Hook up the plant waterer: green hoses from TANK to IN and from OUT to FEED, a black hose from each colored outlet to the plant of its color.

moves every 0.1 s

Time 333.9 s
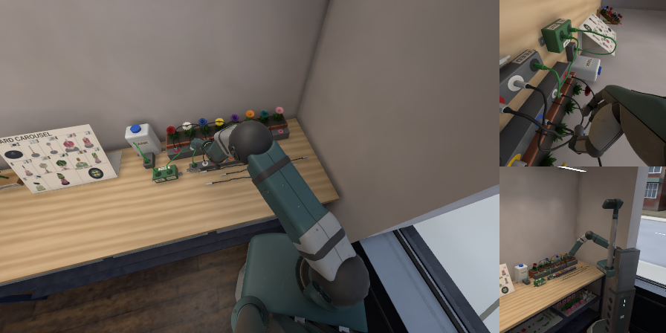C557 R443677402506558582401493512011t518528607i517565608m506544575e501579316 E510557

R547476483488510504500
R557488497488513504500
R561498507488515504500
R563503512488516504500
R564504513489517505500
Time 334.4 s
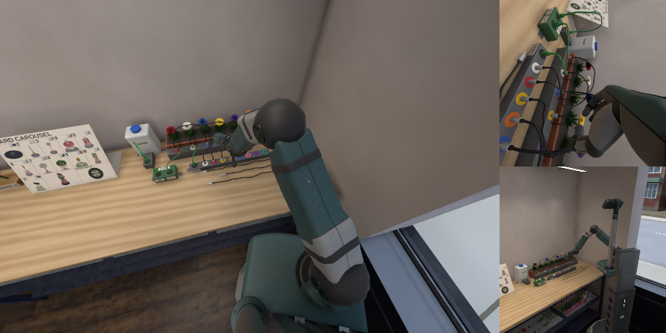C557 R474674401519575563409490539011t518528607i517565608m506544575e514563314 E510557

R564503512490518505500
R564502512490518505500
R564503512490518505500
R563503512491518505500
R563503512492518506500
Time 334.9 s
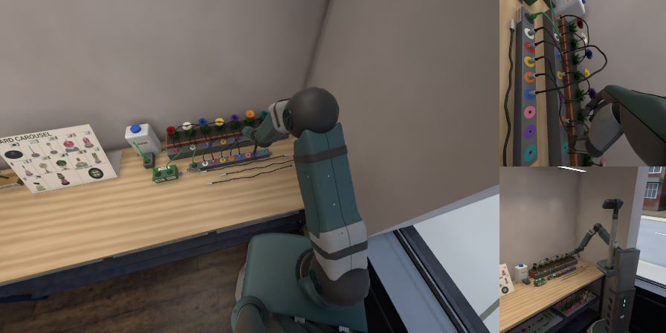C557 R508676406528587540428491569011t518528607i517565608m506544575e529559317 E510557

R564504512492519506500
R564506511492519506500
R562510511492519506500
R558520510493518506500
R553531509494516505500
